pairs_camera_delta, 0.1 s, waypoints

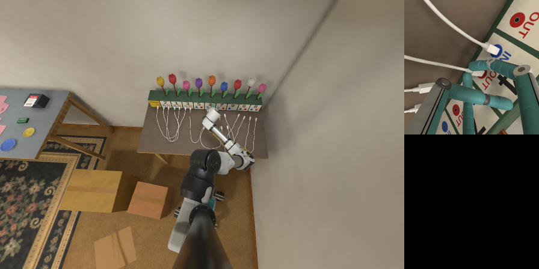R 91 -213 1296, 3 -27 96, 4 -96 -27, 35, tips 0 54 154, 9 -3 197, -8 -3 197. Base. Head -72 66. Camera 1991, 0 -41 -91

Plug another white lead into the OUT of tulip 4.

position x=-1 y=+10 z=+0 rotation rx=+0.3 ry=+0.2 rz=+0.4 grip=-15 thumb thumb_x=+0 thumb_y=-1 thumb_z=+0 index index_x=-11 index_y=+4 index_z=-2 middle middle_x=+11 middle_y=+4 middle_z=-2 | base forward=+0 left=-1 turn_left=+0.0
